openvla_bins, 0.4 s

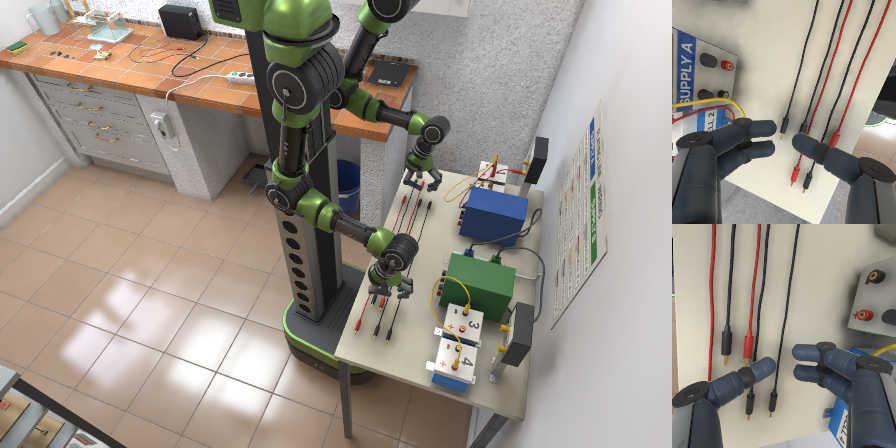R 175 210 1288, 35 57 74, 93 -15 -32, 15, tips 0 -16 129, 12 16 131, -12 16 131. L 309 -117 1504, 29 76 59, -93 7 37, 15, tips 0 16 129, 12 -16 131, -12 -16 131. Base. Camera 1180, -4 -65 -76

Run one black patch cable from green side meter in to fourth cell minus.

115 178 108 127 134 173 32 128 128 128 128 128 128 128 128 128 142 147 164 153 127 153 31 128 128 128 128 128 128 128 128 128 128 128 128
